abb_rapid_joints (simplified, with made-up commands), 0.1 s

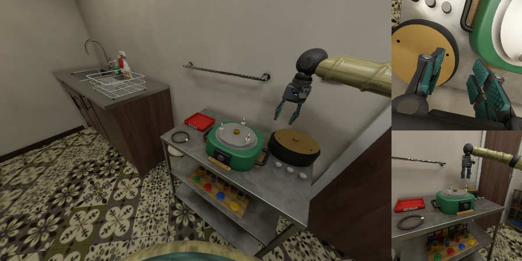R joints 124 55 71 101 110 96 -107, 716 -326 213, 0 1 -100, 50 87 1, 48. Torso joints 466. Camera 137 11 529, 79 11 -60, 14 -99 0
MoveAbsJ [123.5,55.3,71.4,100.8,110.3,95.7,-106.6], v10, fine, tool0;
g_MoveTo 48.5;
Set_torso [466.3];

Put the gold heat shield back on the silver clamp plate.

MoveAbsJ [123.6,58.8,70.0,99.1,108.1,96.5,-111.7], v400, fine, tool0;
